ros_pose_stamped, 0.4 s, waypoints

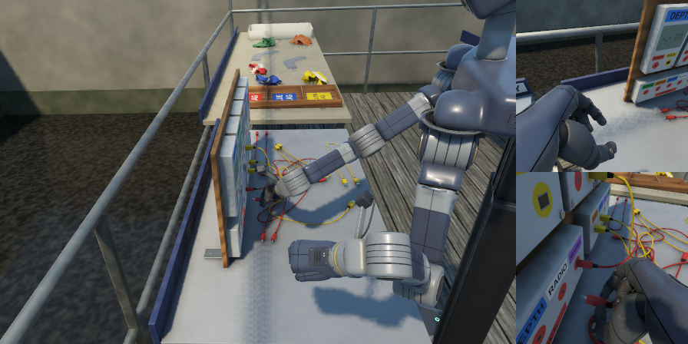R 588 111 65, 51 15 -85, 33 -94 3, 2, tips 18 34 106, 18 57 108, 7 45 62, -10 43 55, -22 42 50. L 298 463 244, 23 -57 -79, -94 -34 -3, 15, tips 15 -26 124, 15 -68 126, 7 -43 74, -10 -40 66, -22 -39 59. Base. Camera 125 1006 809, 40 -75 -53, -89 -45 -3
right_pose: {position: {x: 0.5879, y: 0.1109, z: 0.0651}, orientation: {x: -0.948, y: -0.164, z: -0.272, w: 0.031}}
right_gripper: {position: 0.0020}
right_thumb: {thumb_x: 0.0176, thumb_y: 0.0338, thumb_z: 0.1065}
right_index: {index_x: 0.0184, index_y: 0.0566, index_z: 0.1082}
right_middle: {middle_x: 0.0066, middle_y: 0.0450, middle_z: 0.0624}
right_ring: {ring_x: -0.0100, ring_y: 0.0433, ring_z: 0.0554}
right_little: {little_x: -0.0219, little_y: 0.0417, little_z: 0.0504}
left_pose: {position: {x: 0.2984, y: 0.4630, z: 0.2440}, orientation: {x: 0.771, y: -0.547, z: 0.276, w: 0.175}}
left_gripper: {position: 0.0145}
left_thumb: {thumb_x: 0.0153, thumb_y: -0.0259, thumb_z: 0.1245}
left_index: {index_x: 0.0152, index_y: -0.0675, index_z: 0.1256}
left_middle: {middle_x: 0.0066, middle_y: -0.0433, middle_z: 0.0739}
left_ring: {ring_x: -0.0097, ring_y: -0.0403, ring_z: 0.0661}
left_little: {little_x: -0.0217, little_y: -0.0392, little_z: 0.0593}
base: {forward: 0.0000, left: 0.0000, turn_left: 0.000}

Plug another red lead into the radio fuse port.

right_pose: {position: {x: 0.6050, y: 0.1167, z: 0.0614}, orientation: {x: -0.947, y: -0.165, z: -0.272, w: 0.031}}
right_gripper: {position: 0.0000}
right_thumb: {thumb_x: 0.0184, thumb_y: 0.0420, thumb_z: 0.1023}
right_index: {index_x: 0.0197, index_y: 0.0482, index_z: 0.1037}
right_ring: {ring_x: -0.0102, ring_y: 0.0431, ring_z: 0.0558}
right_little: {little_x: -0.0212, little_y: 0.0408, little_z: 0.0512}
left_pose: {position: {x: 0.2982, y: 0.4631, z: 0.2440}, orientation: {x: 0.771, y: -0.547, z: 0.275, w: 0.175}}
left_gripper: {position: 0.0147}
left_thumb: {thumb_x: 0.0152, thumb_y: -0.0257, thumb_z: 0.1246}
left_index: {index_x: 0.0151, index_y: -0.0672, index_z: 0.1256}
left_middle: {middle_x: 0.0065, middle_y: -0.0437, middle_z: 0.0731}
left_ring: {ring_x: -0.0098, ring_y: -0.0403, ring_z: 0.0660}
left_little: {little_x: -0.0213, little_y: -0.0395, little_z: 0.0584}
base: {forward: 0.0003, left: 0.0002, turn_left: 0.001}
